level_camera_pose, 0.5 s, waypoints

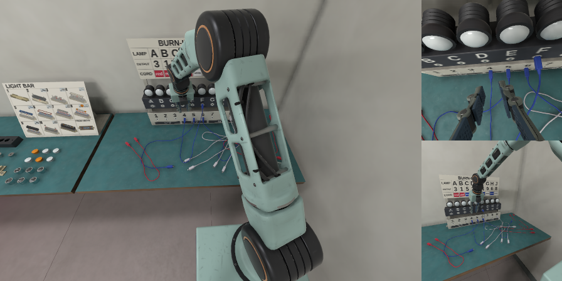R -140 524 657, -10 91 40, 97 1 24, 30. Camera 708, 0 77 64, 100 0 0
R465631414490591540597501524030

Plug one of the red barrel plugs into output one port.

R421643403475589537584502554030
